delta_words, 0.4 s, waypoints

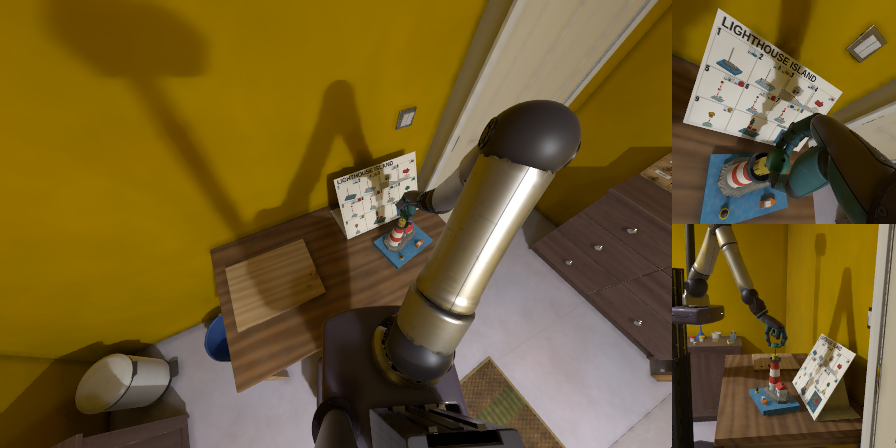R 266 697 524, 1 100 0, -12 0 99, 31, tips 15 22 124, 24 68 126, 7 69 126, -10 43 56, -22 42 51. Base. Camera 1752, 0 83 56, 100 0 0

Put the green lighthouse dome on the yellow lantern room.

R down 12 tipaway 0 close 14t501510498i499495498m500496498r500499500l501499501 B500500500
